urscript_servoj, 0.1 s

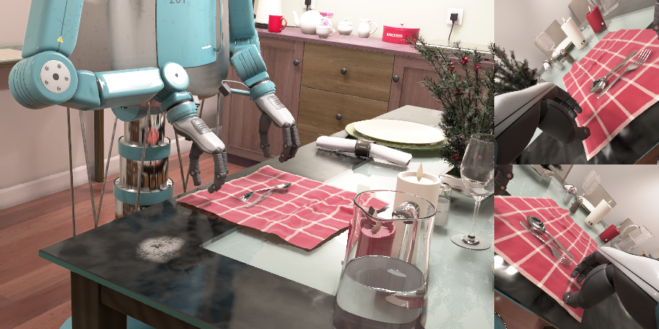R joints 19 33 -82 121 -18 -87 87, 272 -97 36, 0 0 -100, 100 -5 0, 32, tips 15 23 125, 21 69 125, 4 70 125. L joints -8 30 -45 126 -18 -73 54, 289 136 53, 0 1 -100, -100 3 0, 30, tips 15 -25 125, 21 -69 125, 4 -69 125. Torso joints 368. Base. Camera 1064 -1104 490, -54 79 -30, 81 58 6
servoj([0.3376, 0.5785, -1.4272, 2.1079, -0.3147, -1.5183, 1.5111]) # right
rq_move(171) # right
set_thumb([0.015, 0.023, 0.125]) # right
set_index([0.021, 0.069, 0.125]) # right
set_middle([0.004, 0.070, 0.125]) # right
servoj([-0.1320, 0.5185, -0.7899, 2.2036, -0.3215, -1.2760, 0.9382]) # left
rq_move(176) # left
set_thumb([0.015, -0.025, 0.125]) # left
set_index([0.021, -0.069, 0.125]) # left
set_middle([0.004, -0.069, 0.125]) # left
set_torso([0.368])
set_base([0.000, 0.000, 0.0000])

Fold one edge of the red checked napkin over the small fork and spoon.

servoj([0.3294, 0.5827, -1.4304, 2.0940, -0.3244, -1.5013, 1.5202]) # right
rq_move(177) # right
set_thumb([0.015, 0.024, 0.125]) # right
servoj([-0.1454, 0.4983, -0.8137, 2.1736, -0.3597, -1.2530, 0.9492]) # left
rq_move(174) # left
set_middle([0.004, -0.070, 0.125]) # left
set_base([0.000, 0.000, 0.0001])
